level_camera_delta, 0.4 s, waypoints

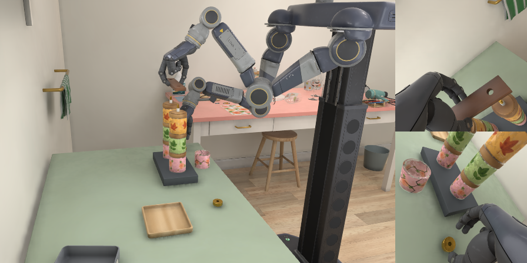R -46 489 1348, 0 100 0, -56 0 -83, 42, tips 15 18 124, 24 76 126, 7 75 125, -10 40 66, -21 39 60. L -72 211 1150, 0 100 0, 96 0 27, 31, tips 14 -24 124, 23 -70 125, 6 -70 125, -11 -43 56, -22 -42 51. Base. Camera 1344, 1 32 95, 100 -3 0

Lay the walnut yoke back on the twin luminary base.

R500500500500500500501t500500500i500500501m500500500r500500500l500500500 L500517500501502503485t501488498i499506499m500506498r500500500l501501501 B500500500
